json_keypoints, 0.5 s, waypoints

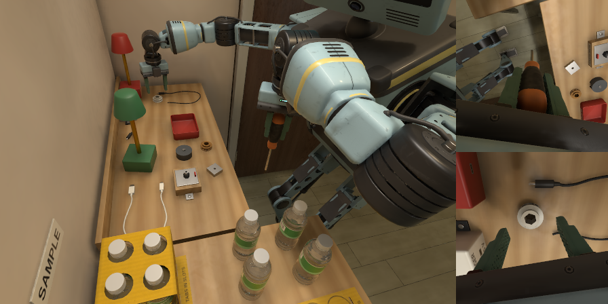R 564 -569 60, 0 1 -100, -99 -14 0, 68. L 344 79 252, 0 0 -100, 83 -55 0, 29. Base. Camera 651 497 631, -30 -68 -67, -94 34 7
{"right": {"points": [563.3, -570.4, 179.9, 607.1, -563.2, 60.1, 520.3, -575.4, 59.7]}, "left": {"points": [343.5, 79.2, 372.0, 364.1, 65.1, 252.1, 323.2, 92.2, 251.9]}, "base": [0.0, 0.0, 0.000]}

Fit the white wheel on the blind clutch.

{"right": {"points": [564.7, -573.7, 177.1, 609.1, -567.9, 57.4, 522.1, -578.4, 56.7]}, "left": {"points": [343.4, 79.3, 372.3, 351.8, 73.2, 252.3, 335.1, 84.3, 252.2]}, "base": [0.1, 0.1, 0.000]}
